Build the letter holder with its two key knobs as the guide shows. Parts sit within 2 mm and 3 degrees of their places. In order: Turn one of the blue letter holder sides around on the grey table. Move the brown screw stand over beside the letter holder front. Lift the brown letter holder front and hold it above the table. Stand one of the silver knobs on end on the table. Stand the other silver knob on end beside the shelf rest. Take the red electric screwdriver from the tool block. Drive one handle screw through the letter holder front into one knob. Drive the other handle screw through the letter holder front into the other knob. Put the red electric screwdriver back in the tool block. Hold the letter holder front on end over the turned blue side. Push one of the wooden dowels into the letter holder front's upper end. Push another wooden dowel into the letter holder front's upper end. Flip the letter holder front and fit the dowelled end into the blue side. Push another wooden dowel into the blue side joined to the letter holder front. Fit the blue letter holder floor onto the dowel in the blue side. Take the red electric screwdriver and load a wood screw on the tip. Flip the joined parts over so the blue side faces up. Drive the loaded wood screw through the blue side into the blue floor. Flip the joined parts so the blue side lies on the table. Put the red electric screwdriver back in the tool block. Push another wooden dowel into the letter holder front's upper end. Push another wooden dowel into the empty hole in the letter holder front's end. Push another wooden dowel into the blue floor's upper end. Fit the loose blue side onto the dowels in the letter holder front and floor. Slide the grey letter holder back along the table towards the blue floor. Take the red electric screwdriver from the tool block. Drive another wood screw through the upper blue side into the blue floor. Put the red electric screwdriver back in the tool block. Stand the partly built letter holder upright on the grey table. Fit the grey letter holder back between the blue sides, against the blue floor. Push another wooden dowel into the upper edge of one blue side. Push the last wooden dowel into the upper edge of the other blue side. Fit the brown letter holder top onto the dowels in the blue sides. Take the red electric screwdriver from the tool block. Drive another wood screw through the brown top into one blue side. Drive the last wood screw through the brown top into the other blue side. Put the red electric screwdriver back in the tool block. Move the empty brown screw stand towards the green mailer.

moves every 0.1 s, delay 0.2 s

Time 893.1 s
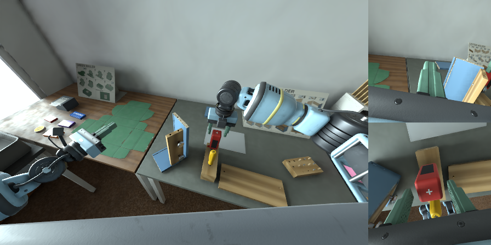C545 R535616346500600499597500475061e597563302 L425586340553500585585501447000e353574230 E497545

R500522500
R500511500
hold
hold
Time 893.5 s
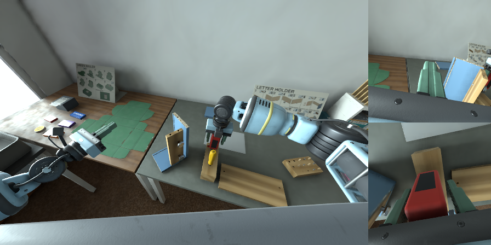C545 R534627346500600500597500475061e596566301 L425586340553500585585501447000e354574230 E497545

hold
R500500500500500500460
R500500500500500500460
R500500500500500500460
R500500500500500500460
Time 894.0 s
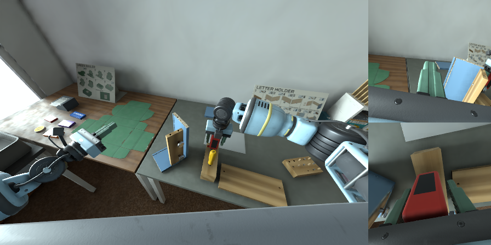C545 R535628346500600500597500475057e597567301 L425587340553500585585501447000e354574230 E497545

R500500500500500500490
R500500500500500500490
R500500500500500500490
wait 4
R500487500
R500474500
R500465501
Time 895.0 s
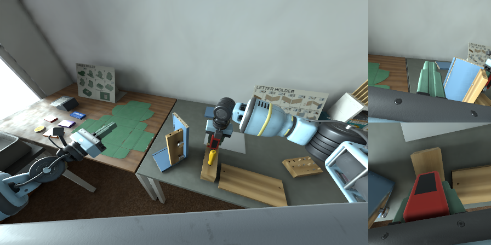C545 R535628346500600499597500475042e597566301 L425587340553500585585501447000e354574230 E497545

R501463500
R507464499
R516469498
R533483495
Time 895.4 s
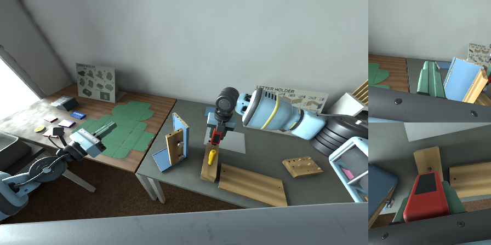C545 R535613346500600500597500475042e599560302 L425586340553500585585501447000e354574230 E497545

R547496494e534493478
R553502493e536495474
R553502493e534496472
R552502493e531496471
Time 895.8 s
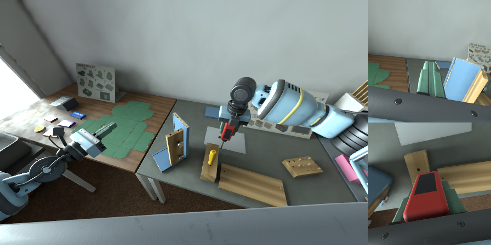C545 R548608344500600500597500475042e608557296 L425587340553500585585500447000e354574230 E497545

R552502494
R553502494
R553502493
R553501493
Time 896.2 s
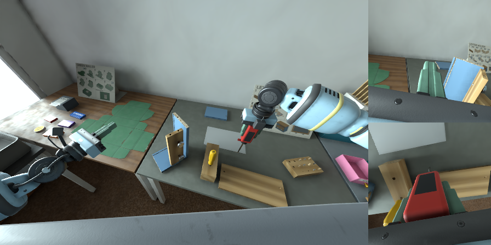C545 R571608341500600500597500475042e622556283 L425586340553500585585501447000e353573230 E497545

R553502493
R553502494
R552502493
R553501493500500499500
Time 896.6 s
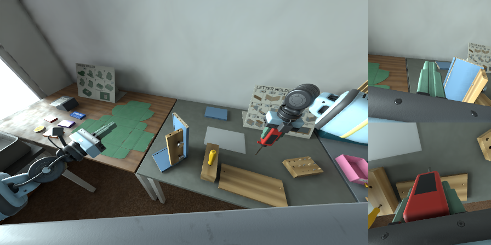C545 R594610337500600500597500475042e631554270 L425586340553500585585501447000e353573230 E497545

R553501494
R553502494
R552502493
R552502493
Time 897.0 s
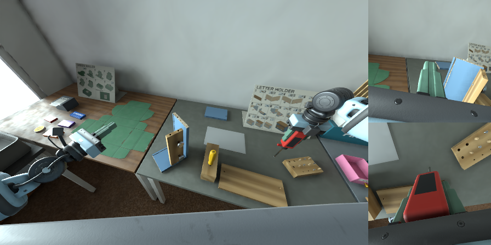C545 R617611334500600500597500475042e635552260 L425586340553500585585501447000e353573230 E497545

R552502493
R552501494e502495496
R551502494
R539506495
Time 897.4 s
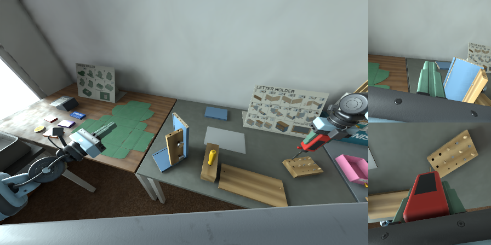C545 R643612331500600499597500475042e637550255 L425586340553500585585501447000e353573230 E497545

R524510496
R510508498
hold
hold
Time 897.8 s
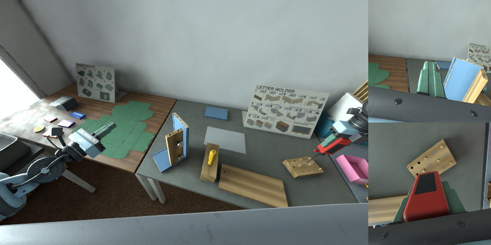C545 R657615328500600499597500475042e637551255 L425586340553500585585501447000e353573230 E497545

hold
R498503499
R497507498501500501500
R498505498
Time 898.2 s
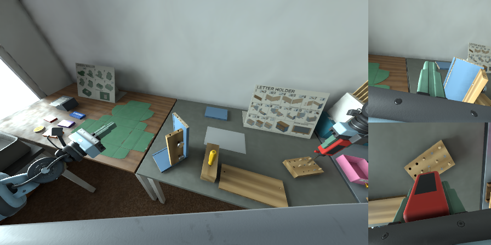C545 R657615328500600500597500475042e637551255 L425586340553500585585501447000e353573230 E497545

hold
hold
hold
R500501500
R500503500
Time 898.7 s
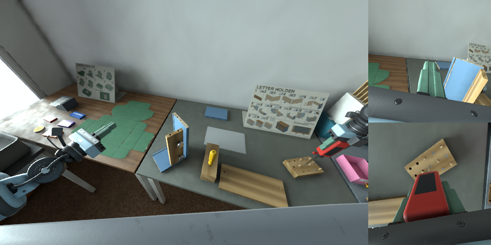C545 R657618328499600500597501475042e637551254 L425586340553500585585501447000e353573230 E497545

R500505500
R500505500
R500506500
R500508500
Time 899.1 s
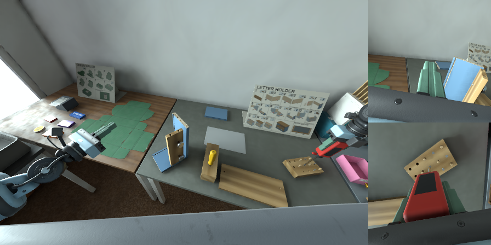C545 R657619328499600500597501475042e637551255 L425586340553500585585501447000e353573230 E497545

R500508500
hold
hold
hold
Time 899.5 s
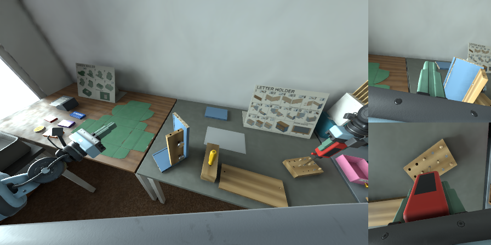C545 R657620328500600500597500475042e638552255 L425586340553500585585500447000e354573230 E497545

R500504500
R500500500
R500495500
R500488500
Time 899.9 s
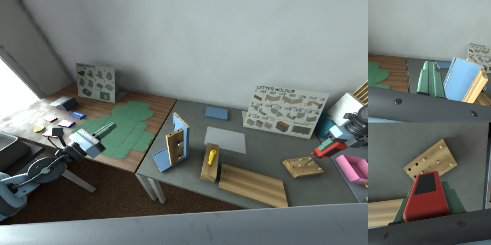C545 R657620328500600500597500475042e638551255 L425586340553500585585500447000e353573230 E497545

R500479500
R499475500
R499479500
R500485500
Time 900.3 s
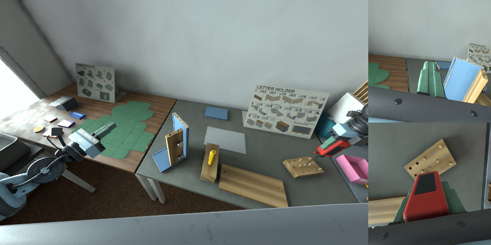C545 R657614328499600500597501475042e638550254 L425586340553500585585501447000e353573230 E497545

hold
R500497499
R500499499
hold
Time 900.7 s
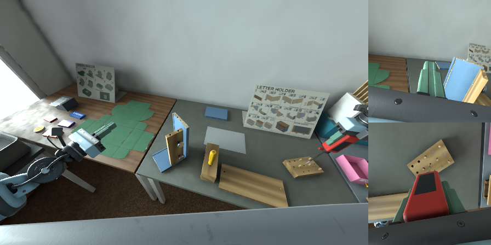C545 R657609328499600500597501475042e638549254 L425586340553500585585501447000e353573230 E497545

R500498500
R500494500
R500489500
R500486500
